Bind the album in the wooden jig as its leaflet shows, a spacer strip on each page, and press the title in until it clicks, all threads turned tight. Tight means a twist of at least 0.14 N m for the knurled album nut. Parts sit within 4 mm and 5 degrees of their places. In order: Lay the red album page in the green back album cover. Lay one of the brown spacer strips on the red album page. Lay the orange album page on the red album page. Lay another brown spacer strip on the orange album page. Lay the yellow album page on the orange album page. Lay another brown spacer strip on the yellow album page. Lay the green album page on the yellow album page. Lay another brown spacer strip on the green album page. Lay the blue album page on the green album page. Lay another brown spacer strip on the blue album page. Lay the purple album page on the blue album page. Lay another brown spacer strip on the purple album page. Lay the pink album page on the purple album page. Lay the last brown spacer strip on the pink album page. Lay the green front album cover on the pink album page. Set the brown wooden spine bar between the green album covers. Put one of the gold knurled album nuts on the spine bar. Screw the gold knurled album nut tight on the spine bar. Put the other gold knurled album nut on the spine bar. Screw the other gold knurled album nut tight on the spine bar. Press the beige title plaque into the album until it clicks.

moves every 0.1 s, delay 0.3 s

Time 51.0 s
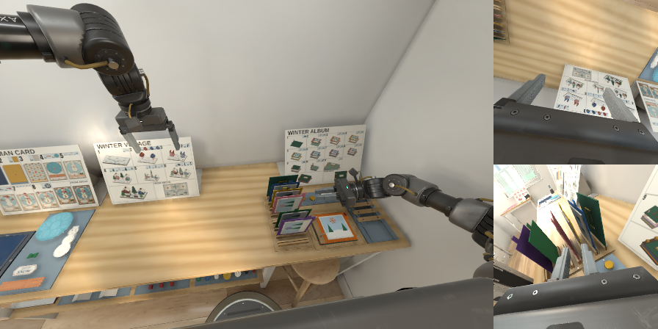C546 R571647350404529504507512599022e638589291 L429587351500600500401500487110e396506300

R496499501502495502500
R497500499501498501500
hold
hold
hold
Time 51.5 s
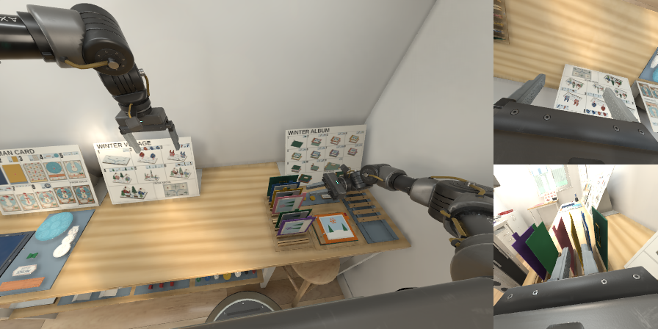C546 R565646353402518488488500599022e629588303 L429587351500600500401500487110e396506300

R489502499
R479503497e500506498
R473504496e499508498
R475504497500500500500e498507499
R484503498
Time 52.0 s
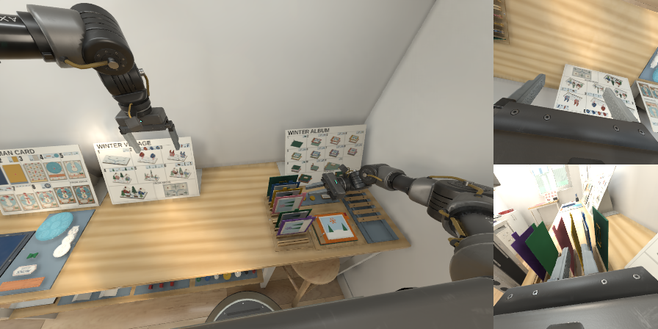C546 R562646352402517488488500599022e629590302 L429587351500600500401500487110e396506300

hold
R500500500
R500499500500500500478
R500499500
hold
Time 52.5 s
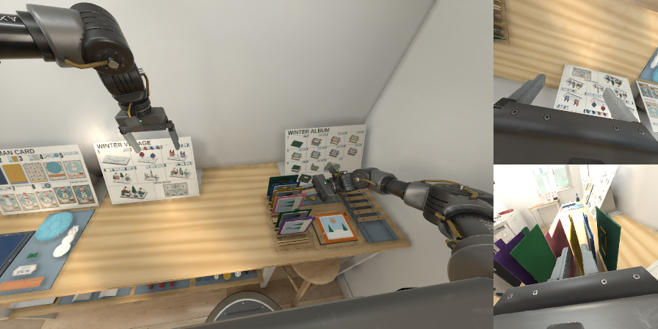C546 R554648351402517488488500599022e629591302 L430587351500600500401500487110e396506300

hold
hold
hold
R503488500
R508475501
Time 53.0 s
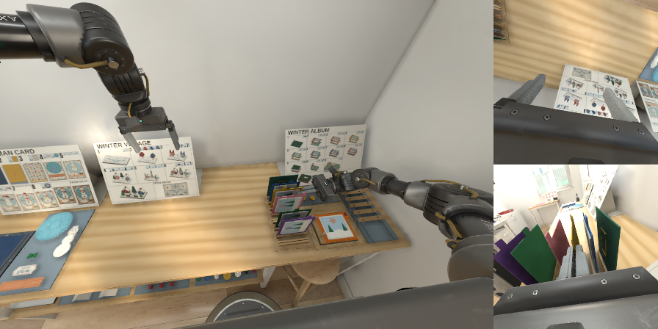C546 R554648351402517488488500599004e628591302 L429587351500600500401500487110e396506300

R521466502
R535465501500503500500
R542473495500511501500
R541483488500520501500
R537492482500526500500
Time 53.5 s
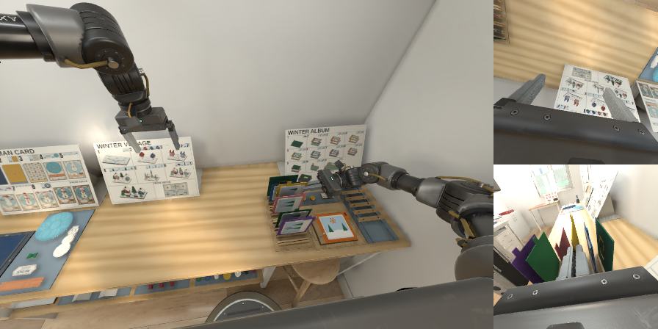C546 R561636352402518490489500599004e635584298 L430587351500600500401500487110e396506300

R533494481500529500500e534481434
R530496480500530502500e526473446
R529498481498530504500
R528501484493527509500
R527504487489523515500
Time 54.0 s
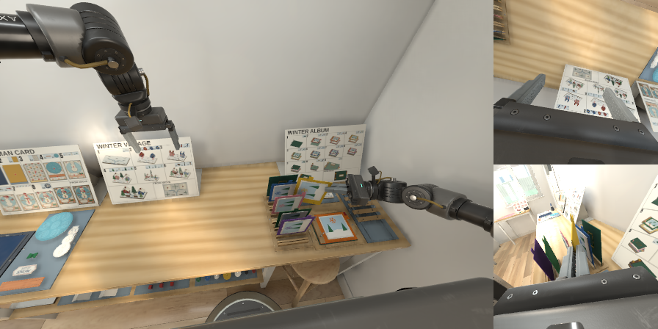C546 R579631344406518530531500595004e652576269 L429587351500600500401500487110e396506300

R525506490487519520500
R524508492487516522500
R522509494486515523500
R521509494486514523500
R520510494486514523500
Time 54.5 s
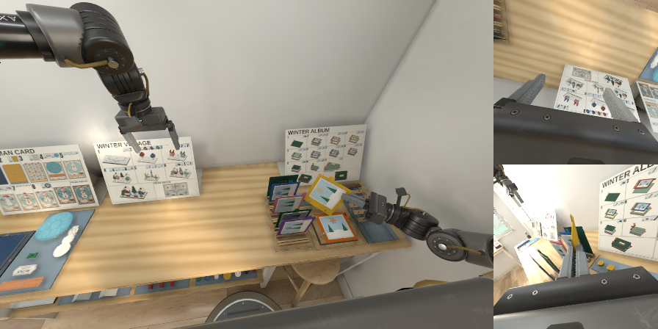C546 R592633338421506561560528575004e655574259 L429587351500600500401500487110e396506300

R519512492485514523500
R517514490485514523500
R516516488485514523500
R513517485486514523500
R510520481486514523500
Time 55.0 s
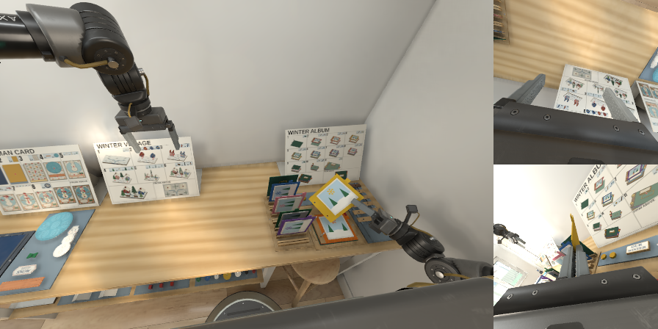C546 R602638334437496578556568548004e653584253 L429587351500600500401500487110e396506300

R505524476486514523500
R502528472486513522500
R499529472486513521500
R498528475488511518500
R497523484491508513500
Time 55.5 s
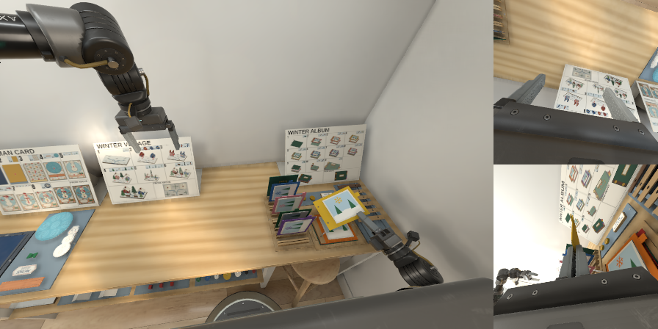C546 R607649324459497591531593517004e650594243 L429587351500600500401500487110e396506300

R498517492495505508500
R499510498
R499505500
R499502501500500500500
hold
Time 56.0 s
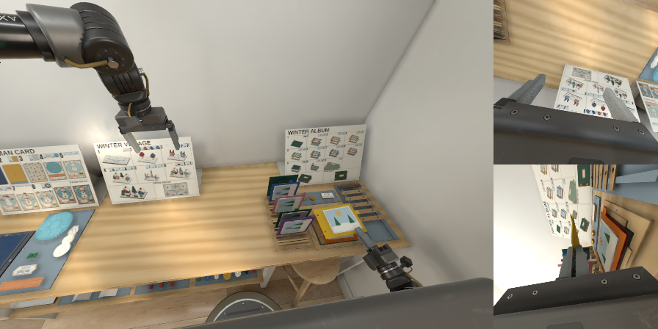C546 R606659317471502596512599502004e645601236 L429587351500600500401500487110e396506300

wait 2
R500500499
R500502499501500501500
R500504499
R500505500501500500500
R501506500
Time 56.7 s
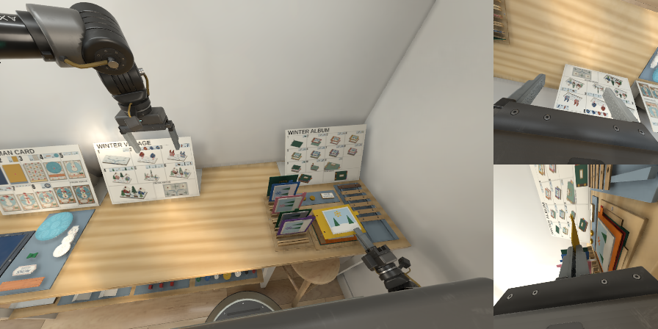C546 R606660317471502596512599502004e645602236 L429587351500600500401500487110e396506300

R500506500
R500504500
hold
hold
R499500500
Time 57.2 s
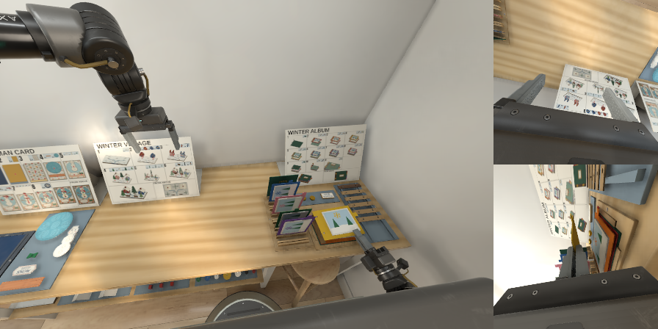C546 R606663317471501596512599503004e643605235 L429587351500600500401500487110e396506300

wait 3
R500506500500500499500
R500512500501500498500
R499516500501500498500
R499515500500500498510
R499509499
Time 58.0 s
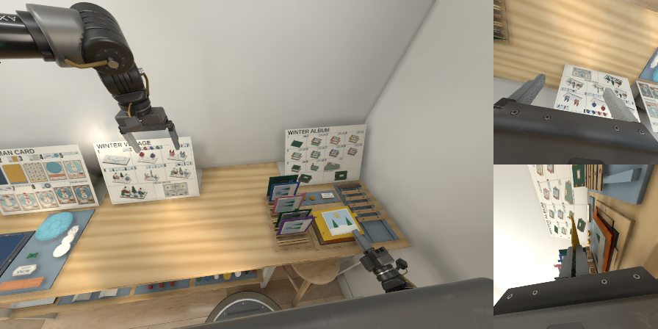C546 R606664317471501596513599503004e642607235 L429587351500600500401500487110e396506300

R500503499
hold
R502500499
R510500494
R518499489499500499513
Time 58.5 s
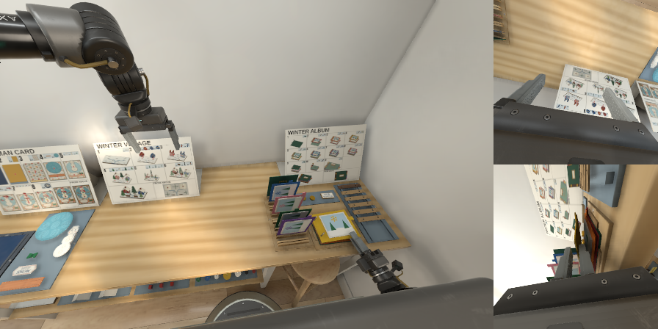C546 R605669317471501596515599503014e639610234 L429587351500600500401500487110e396506300

R522492486495501498500
R521484488491503497500
R517476493483506495500
R512474500477509493500
R512480508472509491500
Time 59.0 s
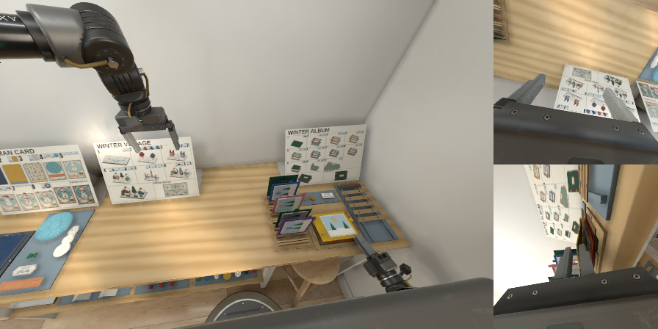C546 R612667313472506596517599499027e645602233 L429587351500600500401500487110e396506300

R513491513472509492500
R516500518472509492500
R517506520472509492500
R517508520474508492500
R516508518476508492500
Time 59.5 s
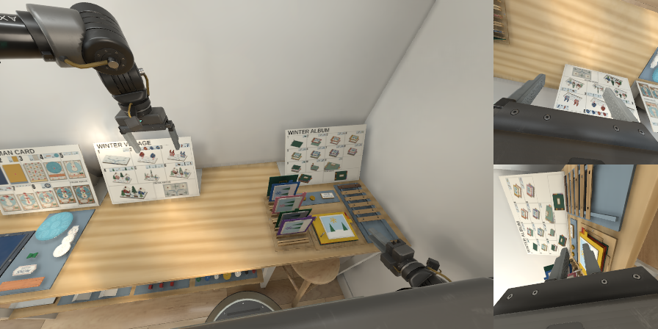C546 R620659315489548587525586456027e657570250 L430587351500600500401500487110e396506300

R516506515478507493500
R514505513481506494500
R513505511482506494500
R513505511483506494500
R513505510482506495500
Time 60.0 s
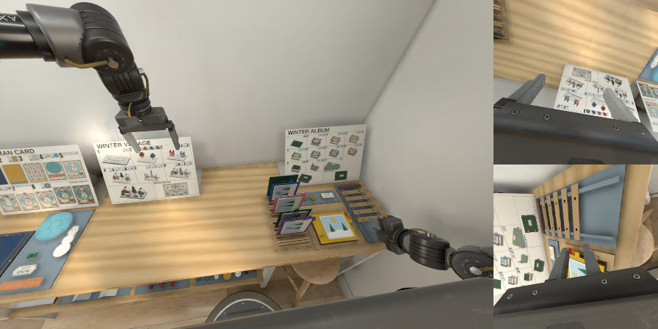C546 R627663325507579561526558423027e657557261 L430587351500600500401500487110e396506300

R513506511482506495500e491551508
R512506511481506495500e485556519
R512507512481506495500
R511509512480506495500
R509510511482505495500e475528546
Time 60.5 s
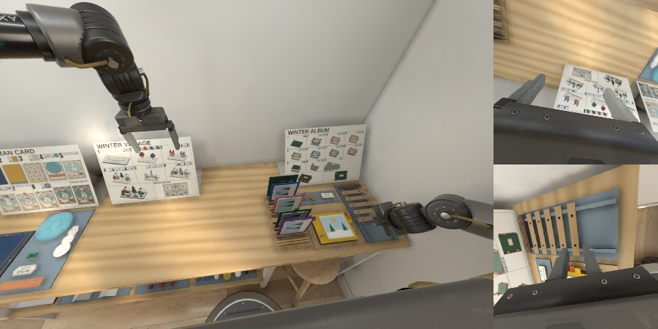C546 R634665331521591535521531407027e654575263 L429587351500600500401500487110e396506300

R505508508486504496500e482507541
R505504505491502497500e490495528
R503503502495501498500e494496516
R502501500498501499500
R500501500
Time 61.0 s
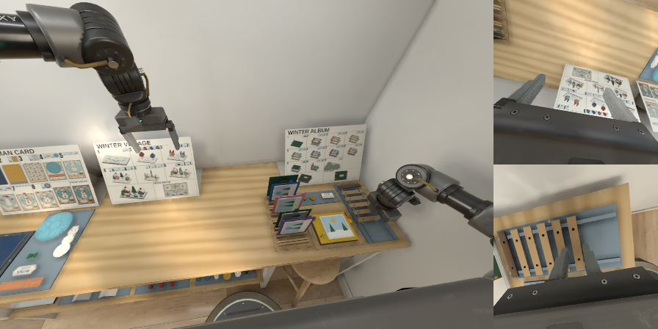C546 R639668336529595507514503401027e645586281 L429587351500600500401500487110e396506299

hold
hold
hold
R499509499e499501502
R499518499e498502503
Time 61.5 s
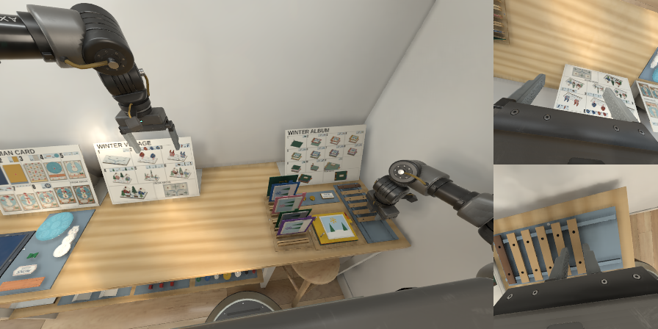C546 R640669337531595504513500401027e644585283 L429587351500600500401500488110e396506300

R500520500
R500516500
R500510499
R500505499500501500473
hold
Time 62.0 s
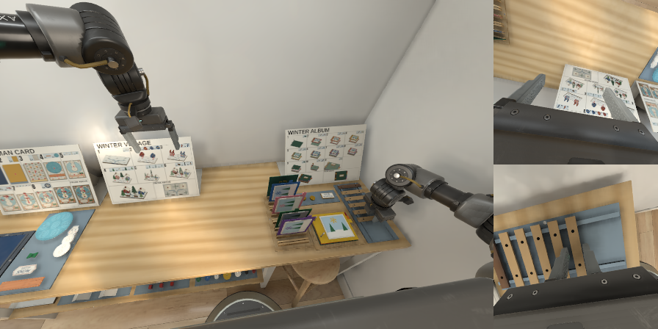C546 R640675336531595504513500401027e643587284 L429587351500600500401500487110e396506300

hold
hold
hold
hold
R500498500
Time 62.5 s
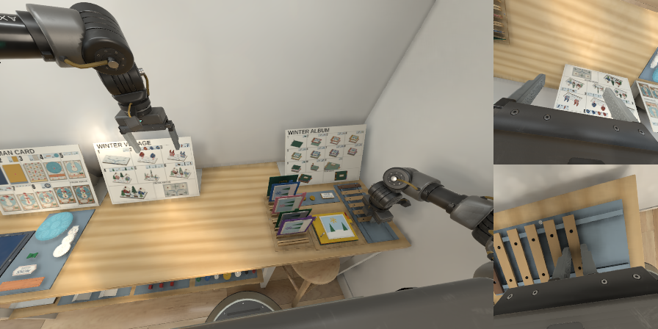C546 R640677336531595504512500401019e643588284 L429587351500600500401500487110e396506300

R500487500e503489502
R498476500500498500500e507478503
R490470499500491500500e509473502
R479473496500484501500e509477498
R471482494501477502500e508483494
R466491493501473502500
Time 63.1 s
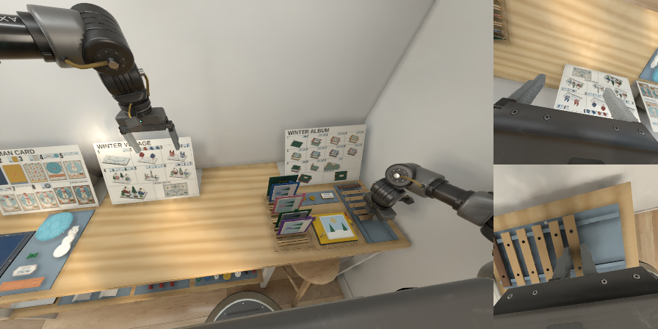C546 R638670336530595506517500401019e645581284 L429587351500600500401500487110e396506300

R463495493501471502500
R463496493501471503500
R463496493502470503500
R463496492502470503500
R461495492502470502500
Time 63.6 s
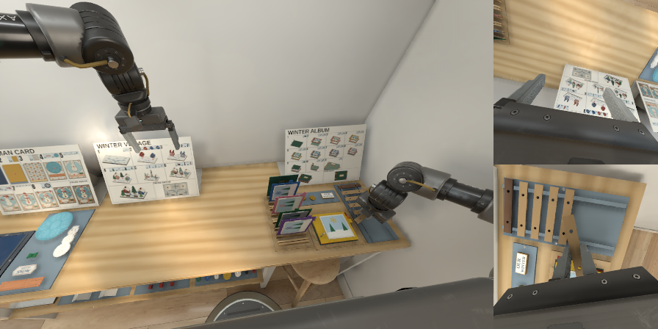C546 R622664333522596519558503419019e648576281 L429587351500600500401500487110e396506300

R461495492501470502500
R462496493501470503500
R462496493501471503500
R460497492502471503500
R457499491502471502500
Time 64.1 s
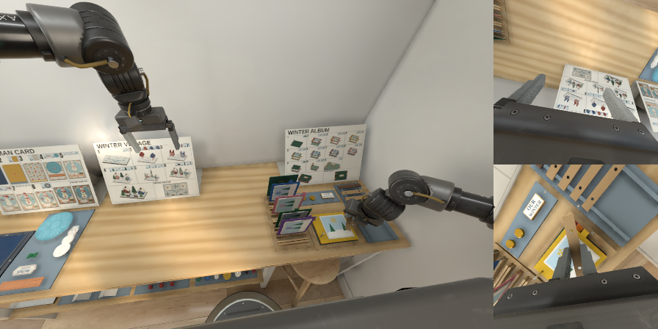C546 R603661329505596529591508459019e649575279 L429587351500600500401500487110e396506300

R455503491501474502500
R455507492501478502500
R466508495501485502500
R479506497501492501500
R490503499500497500500
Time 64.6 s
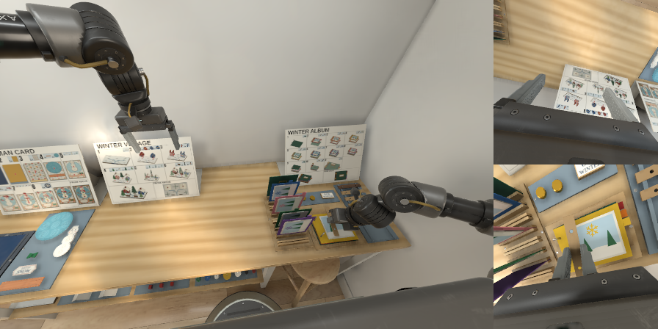C546 R582662325488595530599511504019e646581282 L429587351500600500401500487110e396506300

R495501499500498500500
hold
hold
hold
R500501499
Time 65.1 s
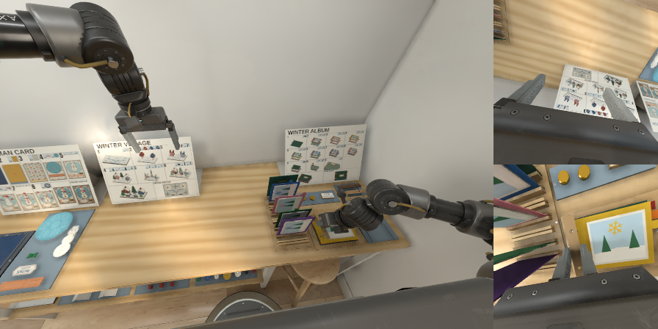C546 R576664325485594529598512512019e644585284 L429587351500600500401500487110e396506300

R500504499499501500500
R501505499
R500506500
R500506500
R500506500
R500504500
hold
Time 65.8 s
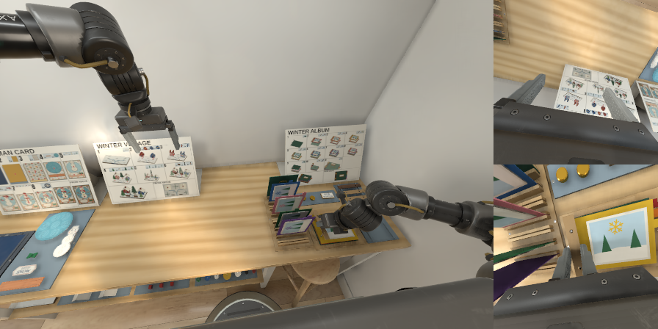C546 R576666324485595529599512511019e644586284 L429587351500600500401500487110e396506300

hold
hold
R500506500
R500512500
R500515499
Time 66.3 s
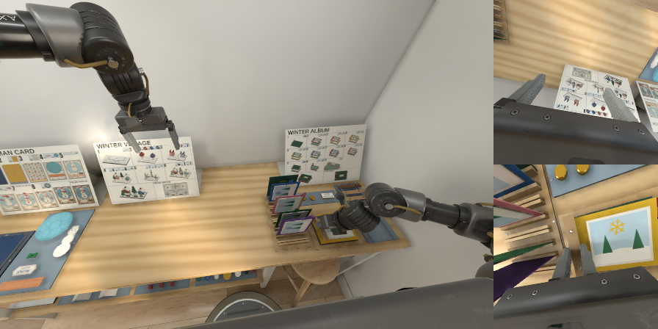C546 R576667324485595529599512511019e643586284 L429587351500600500401500487110e396506300

R500513500501500500510
R500508499501500500507
R500503500
hold
R501498500500500500496
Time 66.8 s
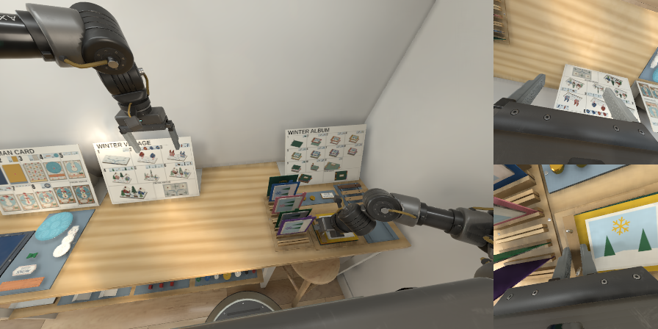C546 R576673324485594529599512512029e643589282 L429587351500600500401500487110e396506300

R505489501502497502500
R508479502504493504500
R509473503507488508500
R507471504510482512500
R505474506513479514500
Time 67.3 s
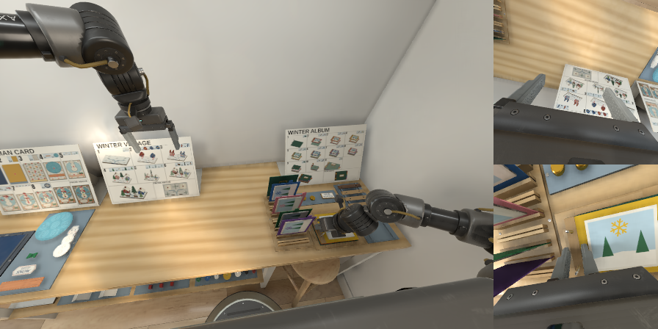C546 R578669325482593531598514516022e646585279 L430587351500600500401500487110e396506300

R501479507514478515500
R499483507514479514500
R498485506514479514500
R498488504512481513500
R498489503511483511500
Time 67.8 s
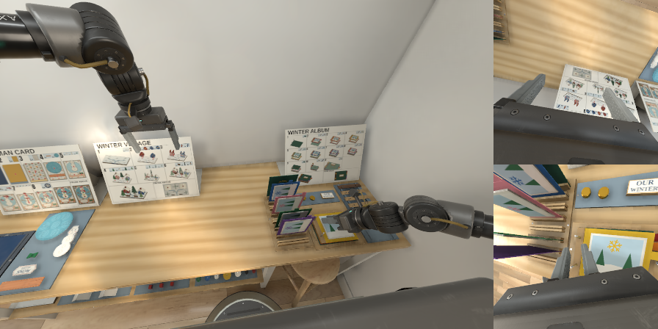C546 R579658328451579537582527551022e654570267 L429587351500600500401500487110e396506300

R498489503511484511500
R497489502511482512500
R496489502512480513500
R495489502513479514500
R493489502513479514500
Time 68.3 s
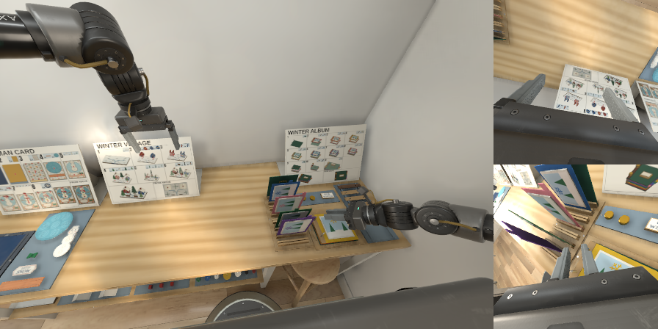C546 R578652329426559531555528579022e655569265 L429587351500600500401500487110e396506300

R492490501513479514500
R488492499513478514500
R484494498513478514500
R482495498512480513500
R482496498510483511500
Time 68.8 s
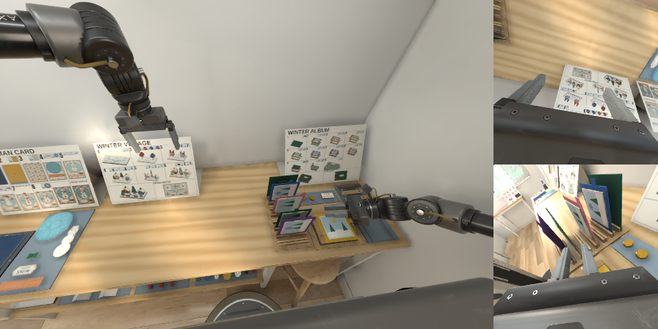C546 R575647330407534510517516597022e651578271 L429587351500600500401500487110e396506300

R486498499507488508500
R491499499505492505500
hold
R498500499501498501500
hold
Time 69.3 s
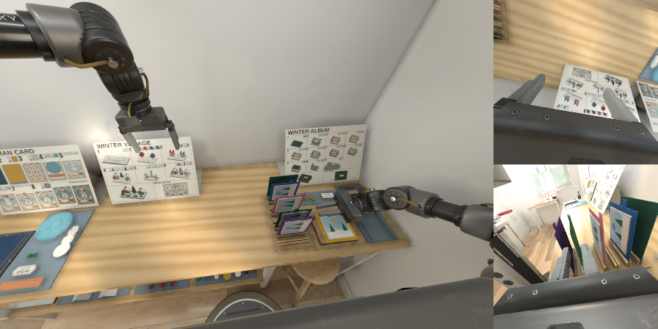C546 R568646329402518490490501599022e644586282 L429587351500600500401500487110e396506300

hold
hold
R489502498
R478503497
R472505496
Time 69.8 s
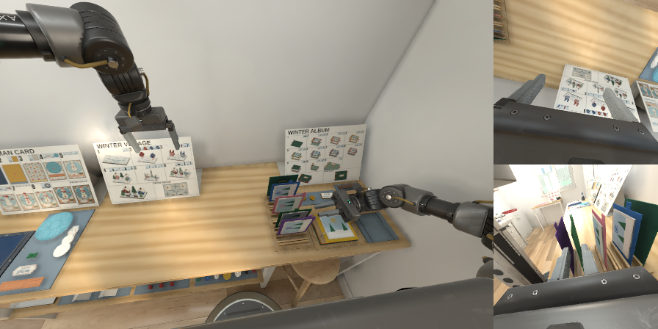C546 R567646329402517488488500599022e644586283 L429587351500600500401500487110e396506300

R475504497
R485503498
R494501499
hold
R500499500500500500478
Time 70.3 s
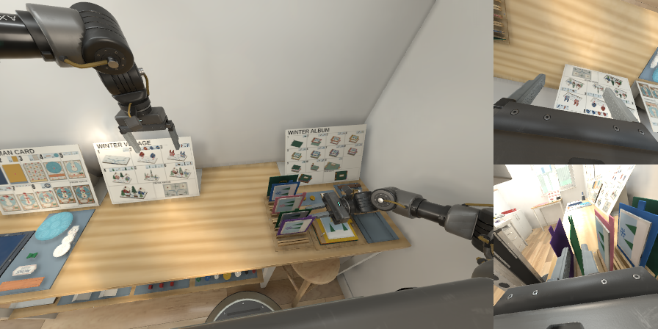C546 R557647327402517488488500599022e642590284 L430587351500600500401500487110e396506300

hold
hold
hold
hold
hold
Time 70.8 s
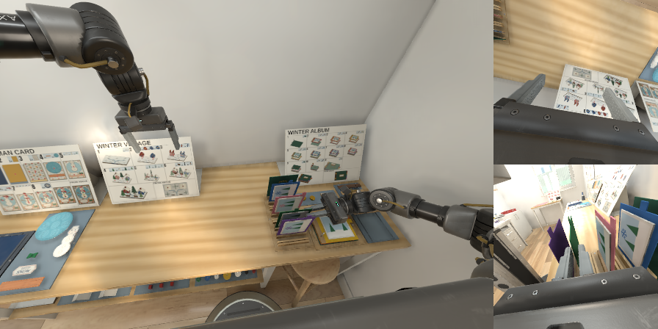C546 R556647327402517488488500599004e642590284 L429587351500600500401500487110e396506300

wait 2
R503487500
R508474500
R523465501500501500500
R537465501500503500500
R543473496500512500500
R541483488500521500500
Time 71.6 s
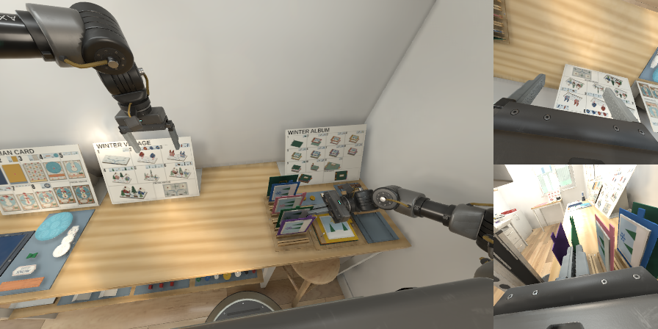C546 R559641327402517488488500599004e645585281 L429587351500600500401500487110e396506300

R536492481500527501500
R532495479500530501500
R530497480499531503500
R530499483496530505500
R529503489492527511500
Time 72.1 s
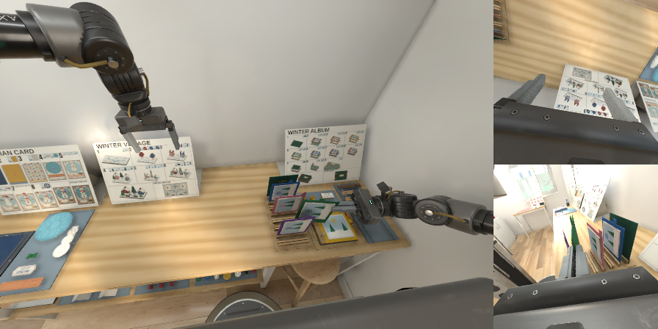C546 R578631323403518517518500598004e656565262 L429587351500600500401500487110e396506300

R527506495488523517500
R524508499486519521500
R522509502485516523500
R521509503485515523500
R520510504486514523500
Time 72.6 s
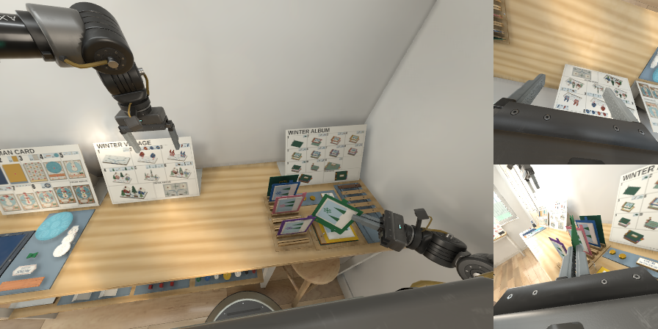C546 R592632317418510556557519580004e657565257 L429587351500600500401500487110e396506300

R519512504485515523500
R517513503485515524500
R515515502485515524500
R513518501485514524500e493526483
R509520500485514523500e492525479
